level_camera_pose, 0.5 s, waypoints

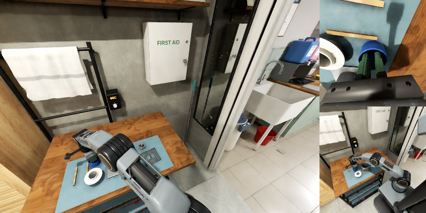R -410 671 440, -2 100 1, -65 -2 76, 14. Base. Camera 728, 0 55 84, 100 0 0
R397668360498600501435498576014 B500500500

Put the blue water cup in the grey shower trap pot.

R397664360498600501435498576000
